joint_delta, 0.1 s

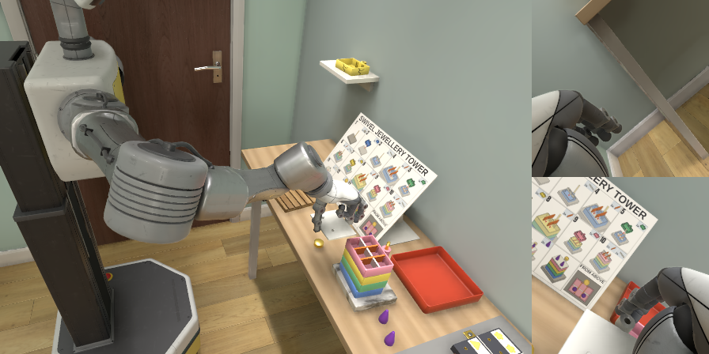R joints 81 98 -103 128 39 -39 78, 582 -413 979, 9 1 -100, 100 0 9, 86, tips 11 2 134, 26 104 137, 6 104 136, -12 47 60. L joints -50 11 -12 134 1 -40 0, 246 310 668, 13 5 -99, -99 5 -13, 104, tips 9 10 133, 25 -112 135, 7 -113 135, -11 -113 131. Torso joints 695. Base. Camera 182 -943 1550, 30 76 -58, 94 -33 6

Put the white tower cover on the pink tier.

R490536499464541539442485t498514501i499501500m500492500r500500500 B500500500
